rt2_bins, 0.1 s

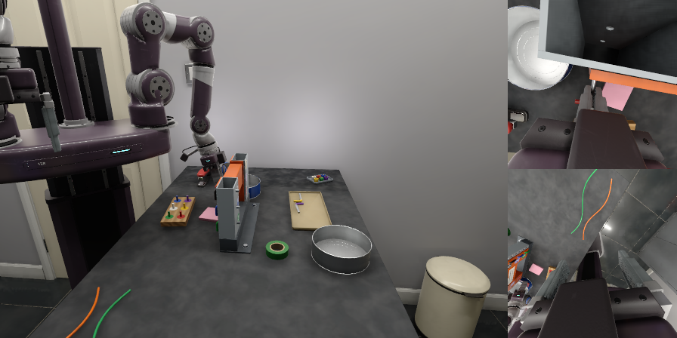R 331 -111 369, 0 0 -100, 0 -100 0, 94. L 69 388 87, 17 20 -96, 76 -65 0, 7. Base. Camera 927 -55 501, -77 53 -35, 57 82 -1

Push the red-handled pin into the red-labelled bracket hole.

0 127 128 128 128 128 128 0 128 129 128 128 128 128 254 128 128 128
